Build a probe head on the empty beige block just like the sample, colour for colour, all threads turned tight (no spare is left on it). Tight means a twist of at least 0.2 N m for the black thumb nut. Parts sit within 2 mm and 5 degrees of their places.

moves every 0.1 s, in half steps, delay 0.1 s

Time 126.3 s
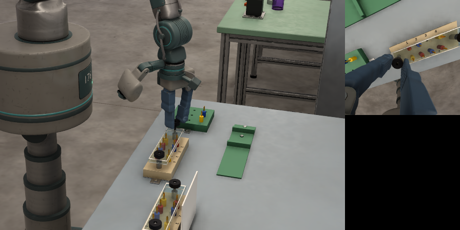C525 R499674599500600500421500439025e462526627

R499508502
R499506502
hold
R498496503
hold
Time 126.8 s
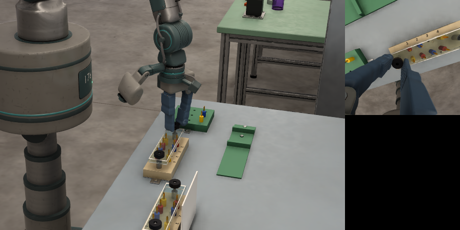C525 R500676598500600500422500438025e463528626

hold
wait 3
R496498505500528500500
R495498509500558500500
R495498511500584500500
R497498514502600501500
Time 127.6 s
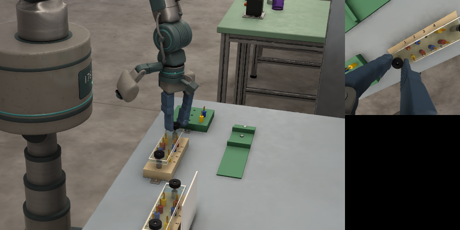C525 R499676599500600500410500456025e463528626

R500498515502608499500
R501498516502610498500
R504498514502610498500
R504498513501608497500
R507498512501608497500
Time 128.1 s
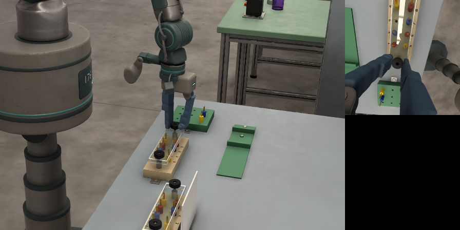C525 R500676602499600499413500550025e464527628

R508498509502610499500
R510498507502610497500
R509498504502610496500
R510498502500610498500
R508498500500610498500
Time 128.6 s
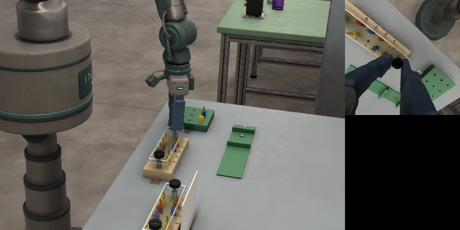C525 R502676603500600500496500600025e465528629

R508498499500610498500
R507500495499610498500
R504500495501610497500
R503500494500610497500
R500500493501610498500
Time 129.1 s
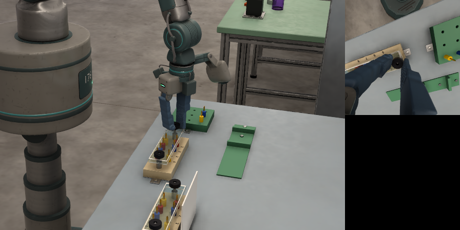C525 R505676601500600500583500555025e466529628

R499500493500606500500
R497500495500580500500
R496500498498552500500
R496500501498540500500
R496500501500538500500
